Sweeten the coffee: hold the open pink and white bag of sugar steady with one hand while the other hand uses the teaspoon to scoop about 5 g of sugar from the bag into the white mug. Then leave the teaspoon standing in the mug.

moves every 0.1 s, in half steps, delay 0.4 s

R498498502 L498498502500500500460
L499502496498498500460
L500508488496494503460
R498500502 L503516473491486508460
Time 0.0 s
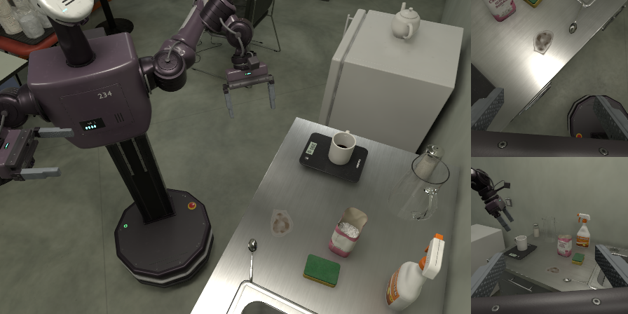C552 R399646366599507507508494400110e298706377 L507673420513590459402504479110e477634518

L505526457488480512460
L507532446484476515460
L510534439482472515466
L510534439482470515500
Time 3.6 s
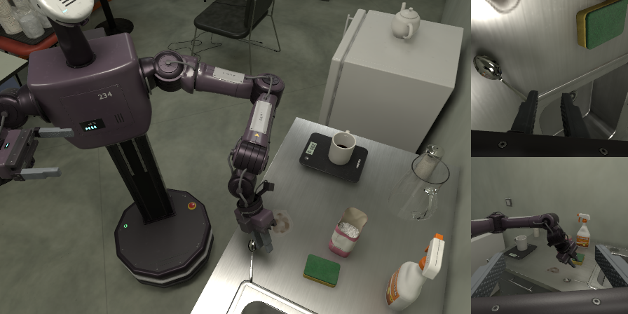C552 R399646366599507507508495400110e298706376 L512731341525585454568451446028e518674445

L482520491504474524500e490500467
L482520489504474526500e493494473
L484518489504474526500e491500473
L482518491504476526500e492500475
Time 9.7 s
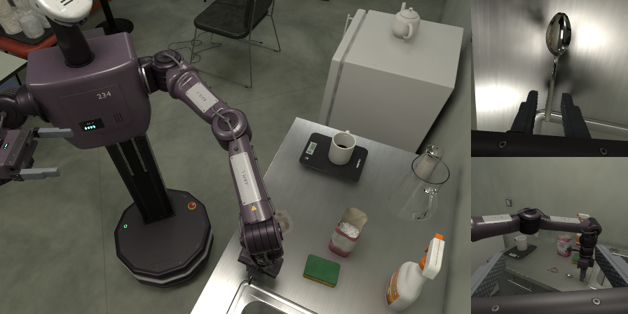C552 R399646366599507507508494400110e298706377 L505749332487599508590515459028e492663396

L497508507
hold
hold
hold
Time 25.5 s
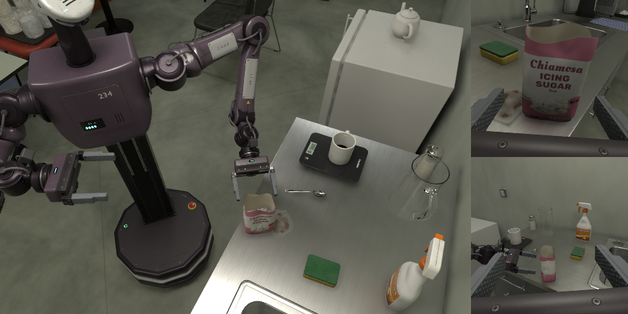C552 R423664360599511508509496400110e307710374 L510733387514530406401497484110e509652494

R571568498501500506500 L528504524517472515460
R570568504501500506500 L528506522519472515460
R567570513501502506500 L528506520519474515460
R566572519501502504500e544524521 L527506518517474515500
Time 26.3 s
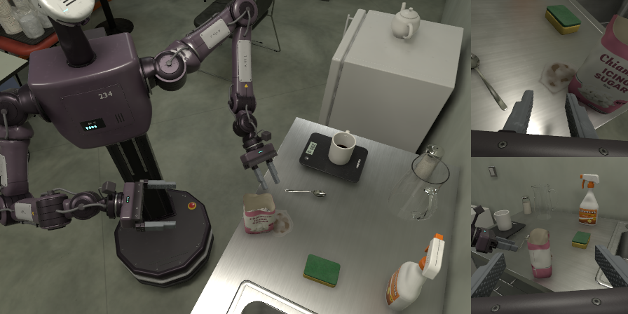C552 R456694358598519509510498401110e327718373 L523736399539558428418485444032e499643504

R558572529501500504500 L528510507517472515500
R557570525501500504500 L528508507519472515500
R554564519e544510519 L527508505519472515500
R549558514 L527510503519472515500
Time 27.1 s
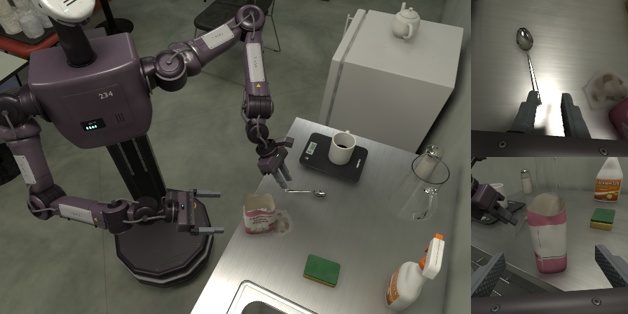C552 R484725369596526511511500401110e345724382 L536740402545582465453488413028e506648497

R506508501 L513506502514482510500
L507502503509488507500
R496498503
hold
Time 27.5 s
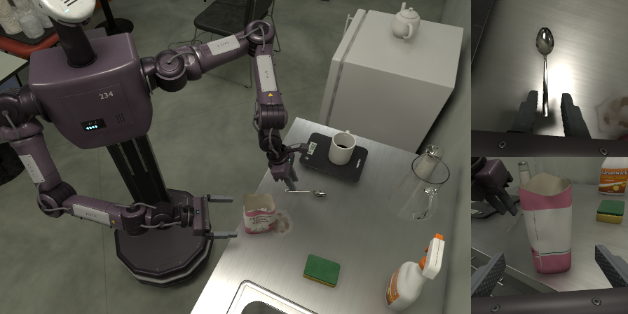C552 R492735370596526510511500401110e352724384 L542742403540591485473495404028e513655486

hold
hold
hold
hold
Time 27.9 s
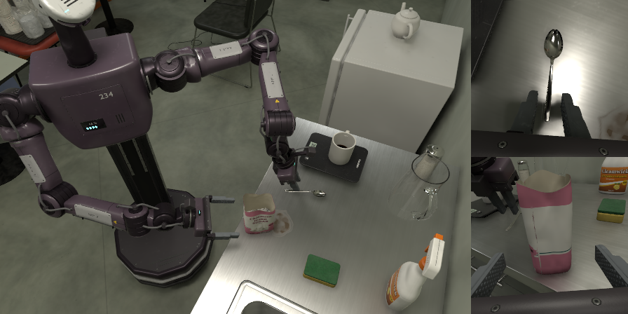C552 R492736370596526510511500401110e353724385 L544743403537593493481500402028e516658479

R496496501
hold
R494496501
hold
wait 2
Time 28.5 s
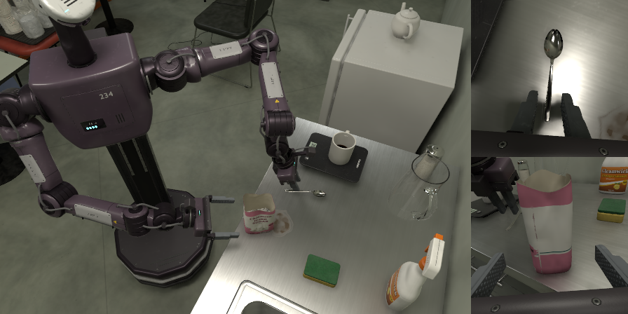C552 R492736370596526510511500401110e353724385 L544743403537593493481500402028e516658479

R502500502501500496500 L498504500
R509502503502500489500 L498510500
R519506503501500484500 L498520500
R529508505501502482500e524492500 L498526500
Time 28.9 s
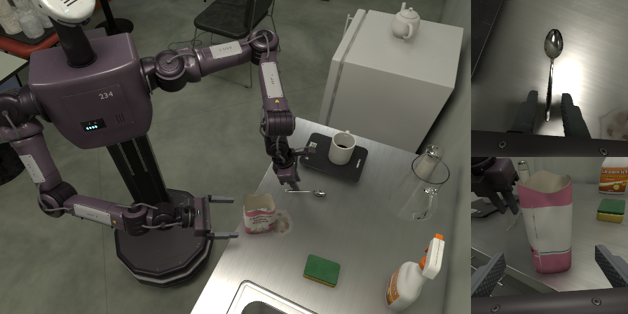C552 R492735370596526510511500401110e352724385 L544743403537593493481500402028e516658479

R536508506502502486500e530484487 L498524500
R535506504e535478482 L498518500
R536502506e540476483 L498514500
R536502506e542476483 L496512503
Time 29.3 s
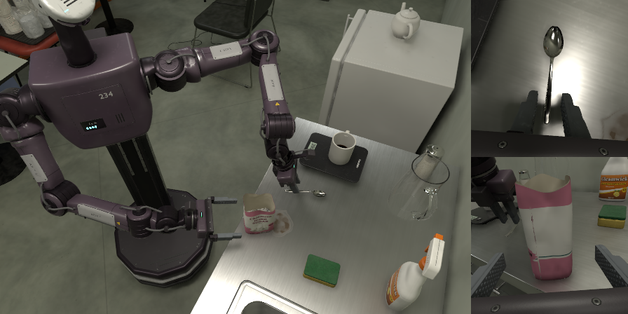C552 R495737370598517510511500401110e354725386 L544747403537593493481500402028e516658478

R536502506e542476485 L496510503
R531502505500500500500e538476487
R521502503e531478491 L498502502
R513502502e521484494
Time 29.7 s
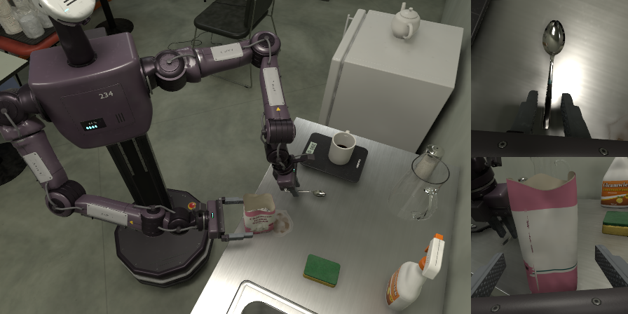C552 R504738372599512510510500401110e361721383 L544751403537593493481500402028e517659477

hold
hold
hold
R498498500500500500460 L498502500500500500472
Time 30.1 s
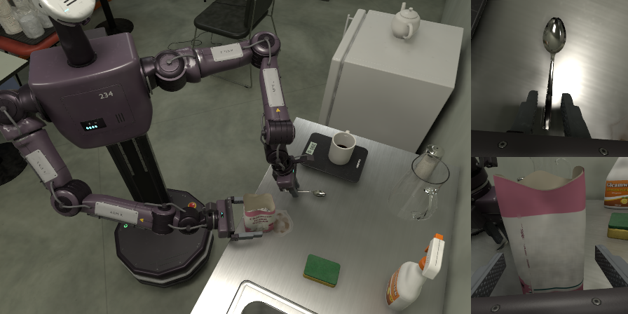C552 R511739372599512510510500401110e368716380 L544752403537593493481500402028e517659477

R498498500500500500460
R498496500500500500460
hold
R498498500500500500460 L498502502
R498500502500500500464
hold
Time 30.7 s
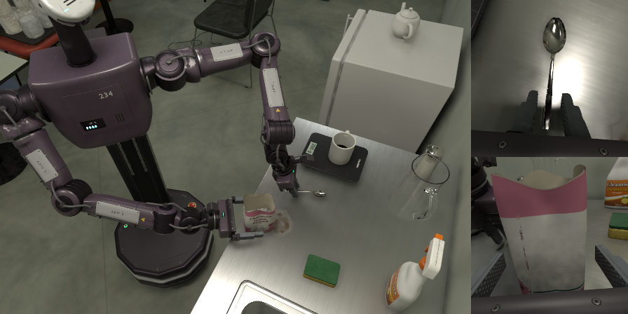C552 R511739372599512510510500401110e369715380 L544752403537593493481500402028e517659477

hold
hold
L498502500
hold
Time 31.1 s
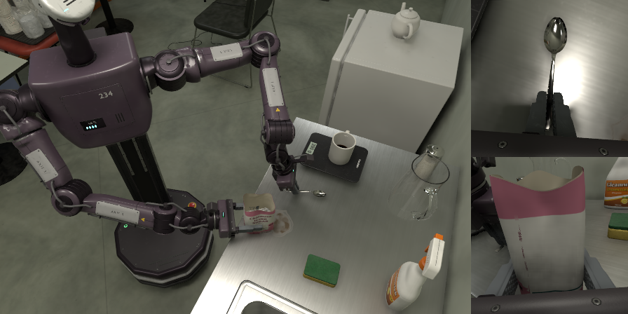C552 R511739372599512510510500401063e369715380 L544752403537593493481500402007e517659477

hold
L498490500
L498472500
L498444500
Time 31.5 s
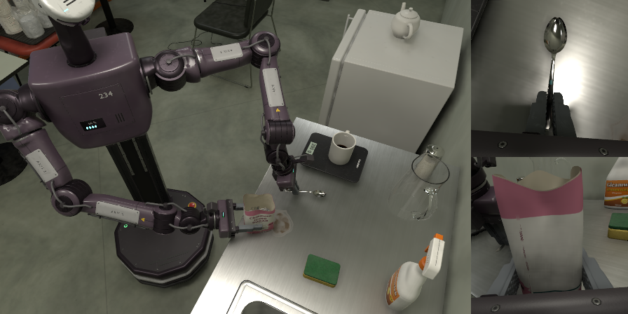C552 R511739372599512510510500401061e369715380 L544752403537593493481500402007e517659477

L496424503
R498498500 L496414501
L494416499500500502500
L494442499502498502500
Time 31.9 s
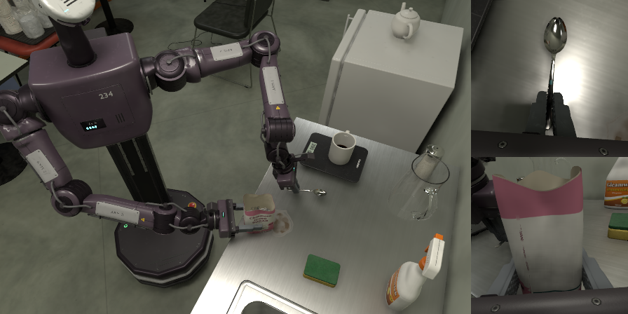C552 R511739372599512510510500401061e369715380 L544748403537593493481500402007e517658477

Re504496499 L494468499502498502500e504494489
L491482497500498502500e502486489
Re507498503 L490484500500498502500e501480492
R498498502 L491480495498500502500e500478490
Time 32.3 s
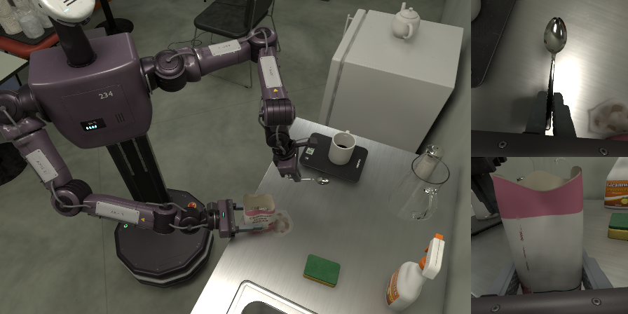C552 R511739372599512510510500401061e369715380 L543730402536593492481499402007e516657480

L489480496501500504500e500478490
L491478495e500476490
L491482497500500502500e500482490
L491480497e500484490
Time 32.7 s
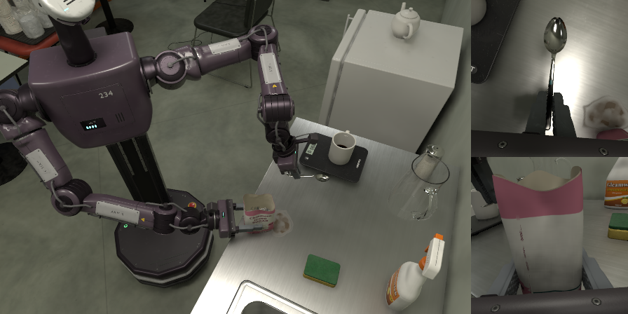C552 R511739372599512510510500401061e369715380 L542727402535594494482500402007e516654479

L492482499500498502500e501486492
L489478498501498504500e500484490
L476464490499496508500e497466482
L460452482500496514500e493446473
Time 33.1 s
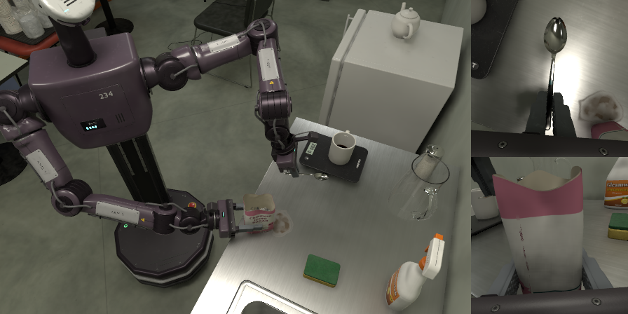C552 R511739372599512510510500401061e369715380 L541723401533594494482500402007e516648477

L454446478503494518500e486424464
L442438471504492522500e472402458
L431430463502490524500e459396450
L422428457503490528500e452402447
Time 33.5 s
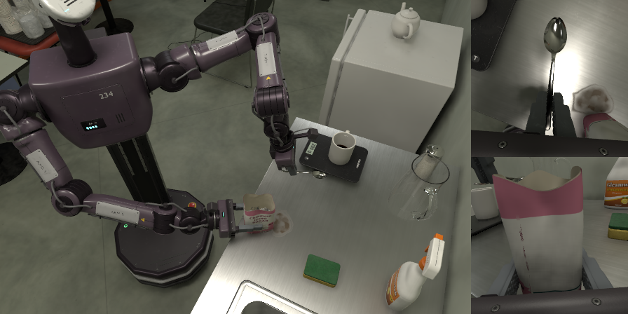C552 R511739372599512510510500401061e369715380 L537717399528596495485499401007e515642475

L419434453501488530500e448414446
L416446448501486530500e459440448
L412460446501484530500e481474450
L409478443499484531500
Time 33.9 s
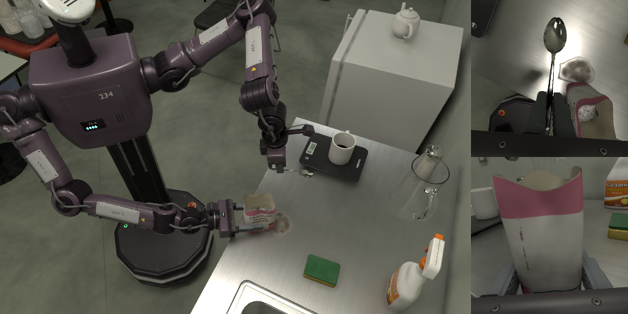C552 R511739372599512510510500401061e369716380 L524703391513599498491500400007e510623466

L416494446499484529500
L438500458498488523500e515522467
L459498475498492514500e513520480
L480496489
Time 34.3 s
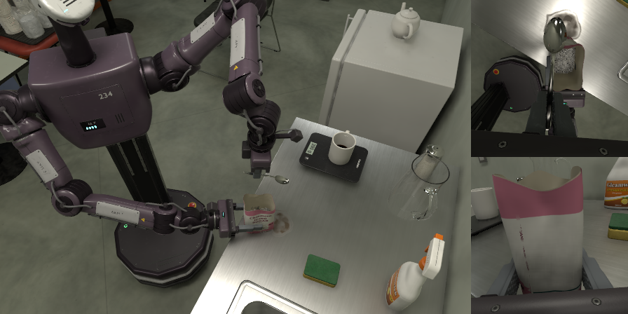C552 R511739372599512510510500401061e369715380 L506693379490600500502500400007e502610455

L494498499498498502500
hold
L498498502
hold
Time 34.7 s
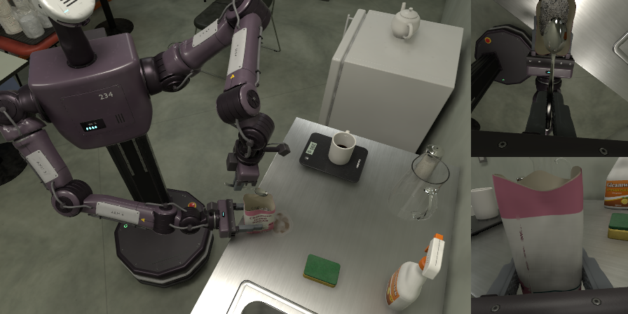C552 R511739372599512510510500401061e369716380 L494693370476597498510500400007e504613449

L498498502499500504500
L500498502500500510500
L504498501497500521500
L505500503497500529500
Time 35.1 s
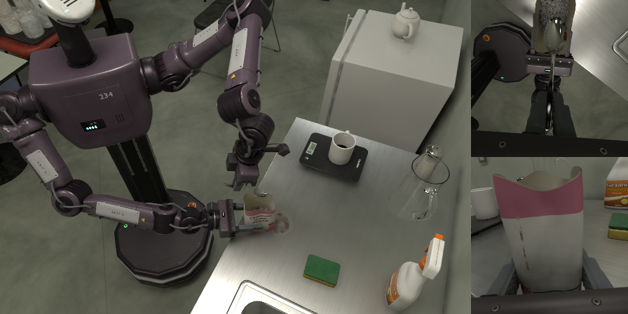C552 R511739372599512510510500401061e369716380 L494693370476597497510500401007e504613449

L507502505498500535500
L509504503496500535500
L509520503496500535500
L509534503498500535500
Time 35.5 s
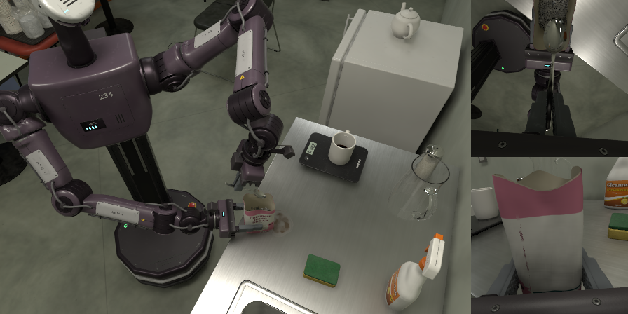C552 R511739372599512510510500401061e369716380 L495693370464593496510500401007e506615449

L511548502497498531500
L511556504497498527500
L511558504496500525500
L511554502498500523500
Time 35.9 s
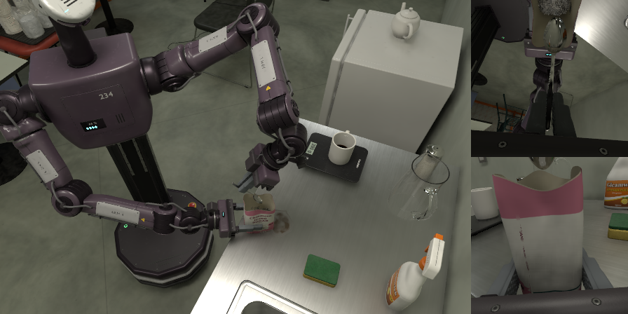C552 R511739372599512510510500400061e369716380 L497696371441580494510500400007e510622449

L507544503
L503536504
L500532502
L502532502499500496500
